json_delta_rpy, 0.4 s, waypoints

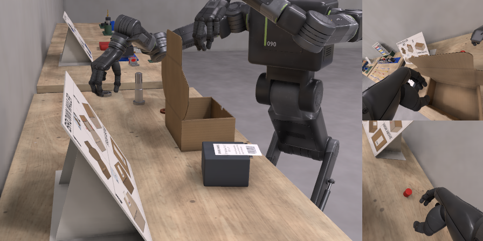R 604 -378 127, -1 1 -100, 99 -16 -1, 50, tips 15 15 124, 24 79 125, 6 80 125, -10 41 66, -21 39 59. L 499 -75 291, 0 0 -100, -100 0 0, 21, tips 15 -28 124, 24 -65 125, 7 -65 125, -10 -40 66, -22 -39 59. Base. Camera 1673 645 495, -79 -54 -31, -57 82 1

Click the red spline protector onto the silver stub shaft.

{"right": {"position": {"x": 98.4, "y": 34.5, "z": -56.1}, "rotation": {"roll": -0.3, "pitch": -0.8, "yaw": -3.5}, "thumb": {"thumb_x": 0.0, "thumb_y": -0.2, "thumb_z": 0.0}, "index": {"index_x": 0.0, "index_y": 0.2, "index_z": 0.0}, "middle": {"middle_x": 0.0, "middle_y": 0.4, "middle_z": 0.0}, "ring": {"ring_x": 0.0, "ring_y": -0.8, "ring_z": -0.1}, "little": {"little_x": -0.6, "little_y": -0.1, "little_z": -0.3}}, "left": {"position": {"x": 0.0, "y": 0.3, "z": 0.0}, "grip": 0.23, "thumb": {"thumb_x": 0.0, "thumb_y": 0.2, "thumb_z": 0.2}, "index": {"index_x": 0.0, "index_y": -1.2, "index_z": 0.0}, "middle": {"middle_x": 0.2, "middle_y": -0.4, "middle_z": 0.2}, "ring": {"ring_x": 0.0, "ring_y": -0.1, "ring_z": -0.1}, "little": {"little_x": 0.0, "little_y": 0.0, "little_z": 1.0}}, "base": {"forward": 0.0, "left": -0.2, "turn_left": 0.0}}
